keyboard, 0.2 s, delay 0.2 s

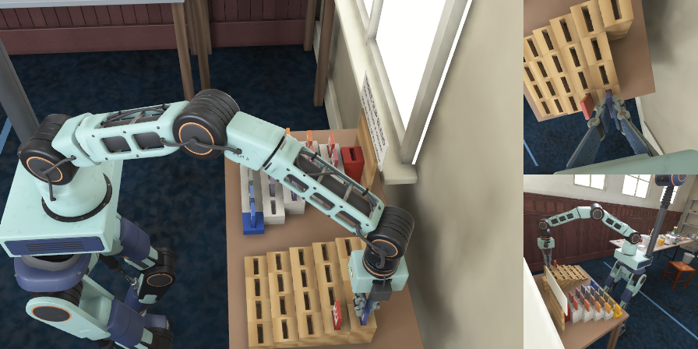R 218 1028 486, 0 100 0, 100 0 6, 8. Base. Camera 1153, 0 78 63, 100 0 0

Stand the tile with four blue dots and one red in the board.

> r7 x8
